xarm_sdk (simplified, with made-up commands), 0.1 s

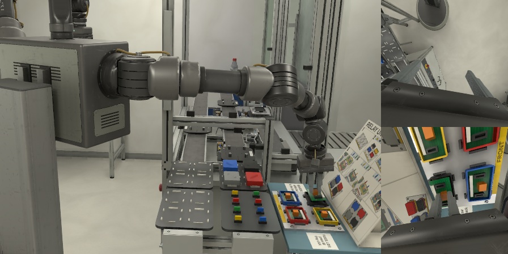R 559 -617 48, 11 -6 -99, -48 87 -11, 15. L 375 292 437, 0 0 -100, 0 100 0, 110. Base. Camera -732 -928 598, 82 51 -26, 54 -84 2
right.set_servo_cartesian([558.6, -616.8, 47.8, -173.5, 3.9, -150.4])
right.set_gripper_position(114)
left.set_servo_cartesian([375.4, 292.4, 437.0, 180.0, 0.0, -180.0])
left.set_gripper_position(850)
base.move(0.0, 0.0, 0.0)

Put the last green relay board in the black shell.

right.set_servo_cartesian([558.8, -616.9, 42.3, -173.5, 3.9, -150.4])
right.set_gripper_position(0)
left.set_servo_cartesian([375.4, 292.7, 437.0, 180.0, 0.0, -180.0])
